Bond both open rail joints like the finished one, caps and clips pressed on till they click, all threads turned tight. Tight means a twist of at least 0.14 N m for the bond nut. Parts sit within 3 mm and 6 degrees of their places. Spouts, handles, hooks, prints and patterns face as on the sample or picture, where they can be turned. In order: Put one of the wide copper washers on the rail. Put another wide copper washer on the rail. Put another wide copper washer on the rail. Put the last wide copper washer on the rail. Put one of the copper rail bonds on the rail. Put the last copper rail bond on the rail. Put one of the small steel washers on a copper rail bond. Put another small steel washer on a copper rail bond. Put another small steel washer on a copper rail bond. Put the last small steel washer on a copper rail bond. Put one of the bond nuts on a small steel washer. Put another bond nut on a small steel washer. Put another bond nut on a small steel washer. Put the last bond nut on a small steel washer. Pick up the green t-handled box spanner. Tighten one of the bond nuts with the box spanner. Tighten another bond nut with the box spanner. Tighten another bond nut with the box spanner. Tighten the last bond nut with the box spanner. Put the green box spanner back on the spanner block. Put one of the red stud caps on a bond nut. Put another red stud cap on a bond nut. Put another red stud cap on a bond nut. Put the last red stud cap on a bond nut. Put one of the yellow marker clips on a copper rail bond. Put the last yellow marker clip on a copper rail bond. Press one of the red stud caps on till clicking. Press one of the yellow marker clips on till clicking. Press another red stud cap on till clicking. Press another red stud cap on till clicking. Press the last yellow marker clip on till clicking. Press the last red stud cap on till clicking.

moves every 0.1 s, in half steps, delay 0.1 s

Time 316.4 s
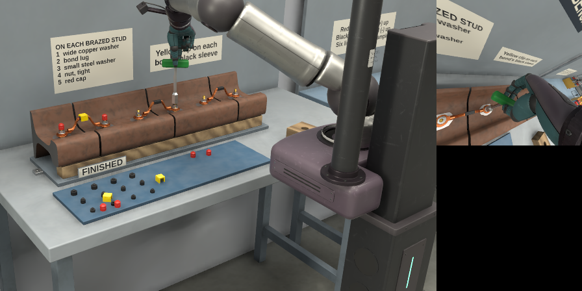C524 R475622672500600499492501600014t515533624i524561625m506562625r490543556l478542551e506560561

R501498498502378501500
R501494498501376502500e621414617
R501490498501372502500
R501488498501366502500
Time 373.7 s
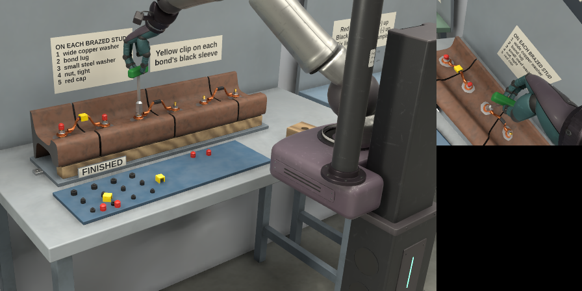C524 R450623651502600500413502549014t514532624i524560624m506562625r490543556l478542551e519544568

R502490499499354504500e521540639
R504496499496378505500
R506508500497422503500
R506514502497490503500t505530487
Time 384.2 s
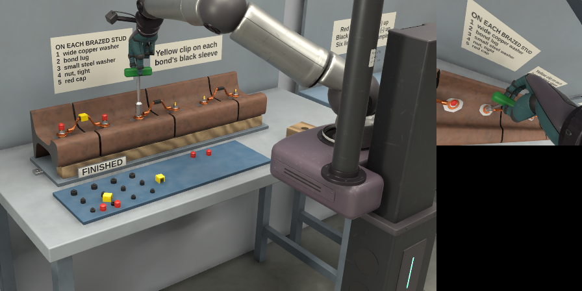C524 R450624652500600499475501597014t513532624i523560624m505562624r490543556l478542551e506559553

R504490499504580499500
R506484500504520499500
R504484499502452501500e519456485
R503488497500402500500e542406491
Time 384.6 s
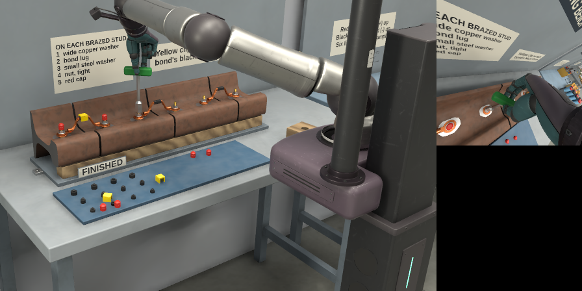C524 R449623653501600500513500599014t514532624i523560624m505562624r490543556l478542551e500574552

R503496497498378499500e563376520
R503498497500374500500
R502498499501376502500
R501496496501376502500
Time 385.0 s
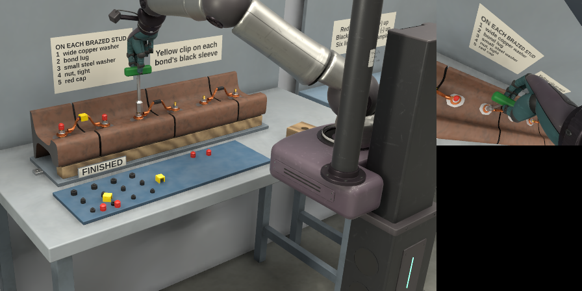C524 R450623652502600499449502586014t514532624i523560624m505562624r490543556l478542551e508556554

R501492496501372502500e583432635
R499490496501366502500e565470639
R501490496499358504500e542508640
R502490499499356504500e521542639
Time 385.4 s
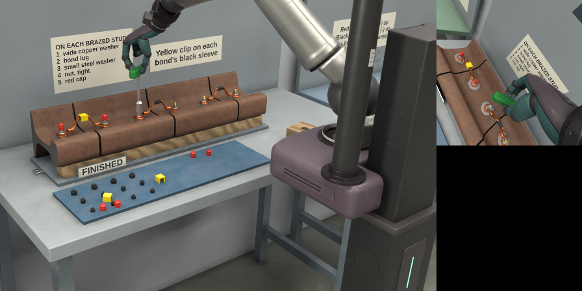C524 R449623651503600500404502529014t514532624i523560624m505562624r490543556l478542551e522542574

R506498500496382505500e506554612
R506510502497428503500
R506514500497496503500
R502510501499564502500
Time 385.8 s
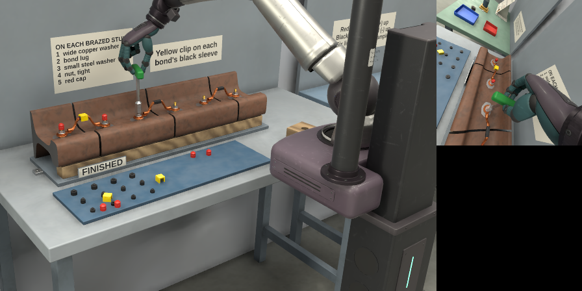C524 R449624651501600500405501470014t514532624i523560624m505562624r490543556l478542551e524549593

R502502501500614500500
R504498501500636500500e480464372
R503498503502640501500
R505498505502634501500
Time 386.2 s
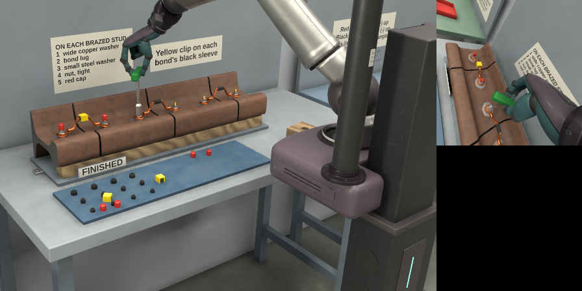C524 R449625651501600499404501529014t513532624i523560624m505562624r490543556l478542551e524543581

R503496505504628501500e419566359
R503494505504624501500
R501492502504624501500
R501492502504628501500e415646426
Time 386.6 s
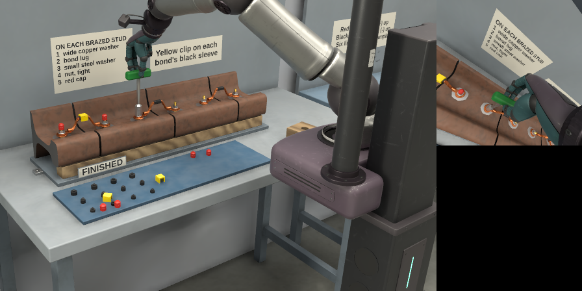C524 R450625652501600499448502585014t513532624i523560624m505562624r490543556l478542551e512550559

R502492501504632499500t503532486m501486494e425648473
R502494501504606499500e448616502
R504496499504564499500
R506496500502528499500
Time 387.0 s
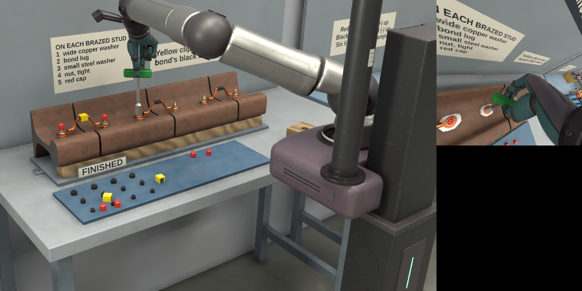C524 R449625652500600500512500599014t512532623i523560624m507562625r490543556l478542551e500572551

Rt506530487i498485494
hold
Rt507529489i498486495m498486494
Rt506528489i497487495
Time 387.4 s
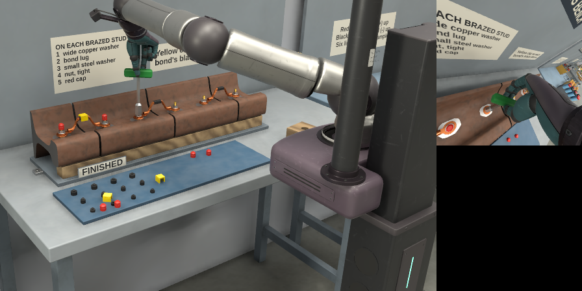C524 R450625652500600500519500598014t512532623i524559624m508563625r490543556l478542551e499575552

R502496499t506527489m498487494
R502488501t506526490i497487495
R502480501500486500500t506525490i498487495
R502480501500446500500
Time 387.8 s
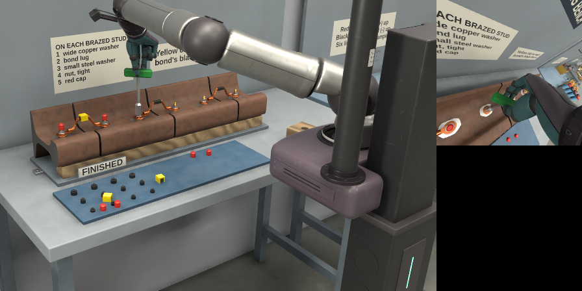C524 R450624652500600500519500598014t513532624i523560625m506563625r490543556l478542551e499575552

R501488496498406499500t505526490m499488495
R503494497500382500500t505527489e563376512
R503498497499374502500
R503500497501374502500e589374589
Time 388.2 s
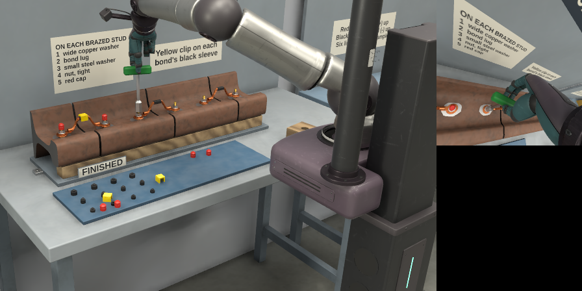C524 R449623652501600499469501595014t514532624i524560625m506562625r490543556l478542551e504563551

R501496496501376502500t505528489i497485494m500487494
R502494494501374502500
R501490496501368502500e569462640
R501490496499360504500e545500642
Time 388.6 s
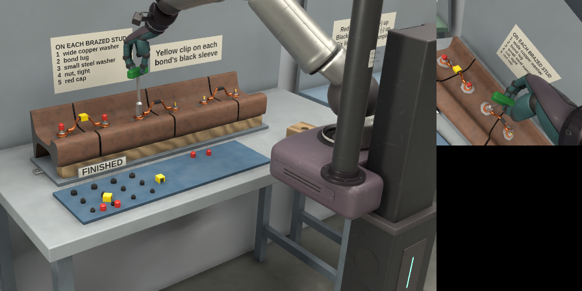C524 R450624652502600500414502551014t514532624i524560625m507562625r490543556l478542551e519544568

R503490497499354504500e523536639
R504496499499374504500e508554621
R506508500499418504500
R506514500497482503500t505527489i498486494m499488495
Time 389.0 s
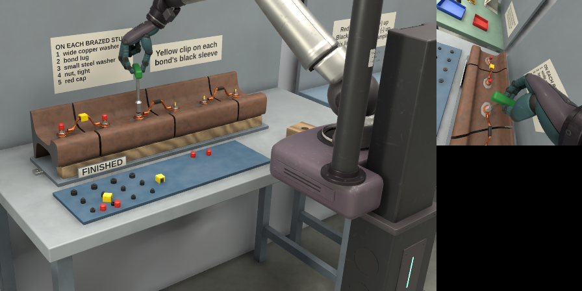C524 R449623651501600501403501477014t514532624i523560625m507562625r490543556l478542551e525546589

R502512499498552501500
R502506499500604500500e494456411
R502506501500634500500t505528488i497485494m499487494
R503506503500640500500t505530487m499486494e458488361
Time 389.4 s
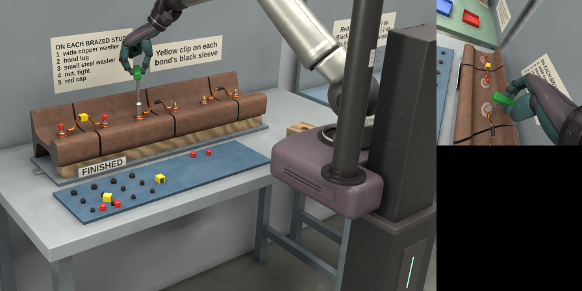C524 R449624651501600500400501504014t514532624i524560624m507562625r490543556l478542551e525545587

R505506504500636500500
R503506503502630501500t506531487i497484494
R503506503502626501500t506531486m499486494e411598367
R501504502504624501500
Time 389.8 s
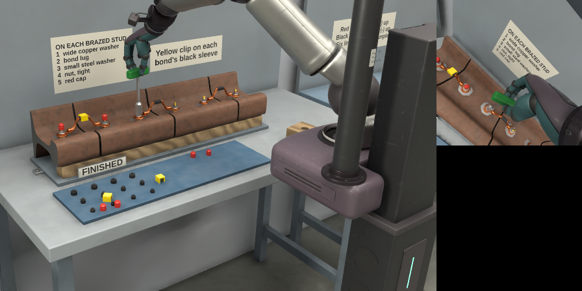C524 R450624652501600499431502573014t514532624i523561625m506562625r490543556l478542551e517546565

R502504501504626501500
R502504501504632501500
R504498501504614499500
R506490502502574499500e467574514
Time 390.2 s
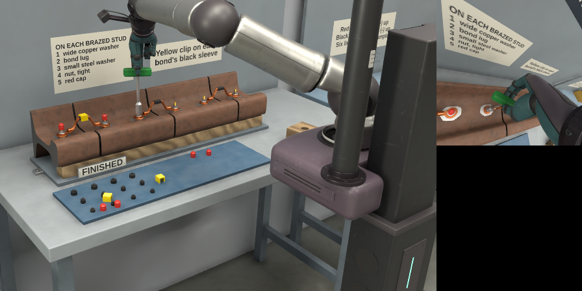C524 R449624652500600499496501600014t515533624i523561625m506562625r490543556l478542551e503566551

R506486500502512499500
R504486499500446500500
R502488494500400500500t504529487
R503494497500378500500
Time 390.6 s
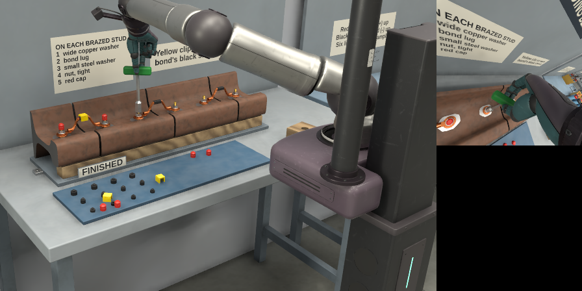C524 R449623652500600500499500600014t515533624i523562625m506562625r490543556l478542551e500572551

R503498497500374500500e582366564
R503498497500374500500t503528488
R501496496501376502500
R501492496501372502500e581436635
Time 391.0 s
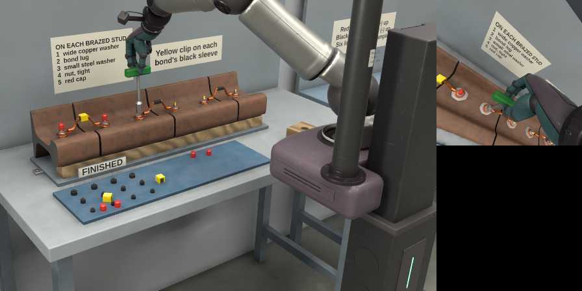C524 R450624652502600499433502575014t515533624i523561625m506562625r490543556l478542551e513550559

R501490496501364504500e563474640
R501490496499358504500e540512640
R502492499499356504500e519546638
R506498500499388504500e504552611
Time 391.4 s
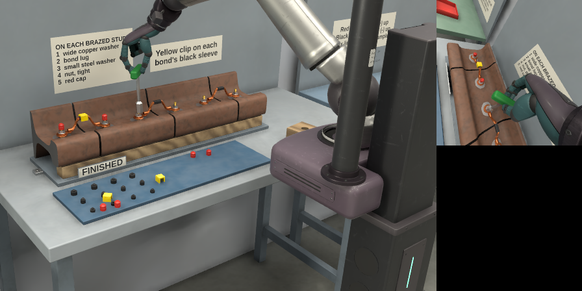C524 R449623651502600501400502507014t515533624i523561625m506562625r490543556l478542551e524543581

R508510502497434503500
R506512500498504501500
R502510501499570502500t502527489i499484494m499487495
R501506498500616500500e490456395
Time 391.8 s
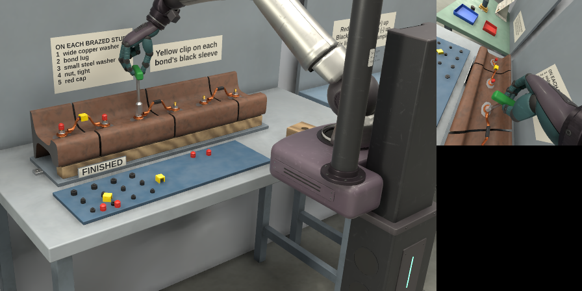C524 R449624652500600501403501476014t515533624i523561625m506562625r490543556l478542551e525549593

R504506501500638500500
R505508504500640500500i497486494m500487494
R505508505500634500500t504526489e434534359
R503506505502628501500t504526490e413574359
